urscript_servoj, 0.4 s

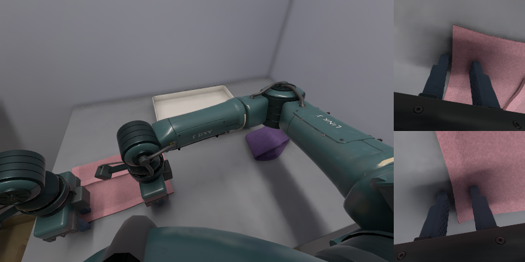R joints 77 14 -90 113 -106 92 4, 332 13 835, 5 0 -100, 99 9 5, 28. L joints 76 56 -90 135 72 -87 -6, 322 185 834, 6 0 -100, 99 8 6, 28. Torso joints 332. Base. Head -17 45. Camera 107 -24 1263, 68 -21 -70, -30 -96 0
servoj([1.3392, 0.2508, -1.5740, 1.9754, -1.8539, 1.6092, 0.0614]) # right
rq_move(190) # right
servoj([1.3180, 0.9812, -1.5654, 2.3571, 1.2642, -1.5133, -0.1085]) # left
rq_move(189) # left
set_torso([0.332])
set_base([0.000, 0.000, 0.0000])
set_head([-0.3005, 0.7794])

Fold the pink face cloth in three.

servoj([1.3398, 0.2501, -1.5745, 1.9686, -1.8553, 1.6070, 0.0558]) # right
rq_move(255) # right
servoj([1.3169, 0.9762, -1.5667, 2.3428, 1.2690, -1.5134, -0.1174]) # left
rq_move(212) # left
set_base([0.000, 0.000, -0.0003])
set_head([-0.3020, 0.7784])
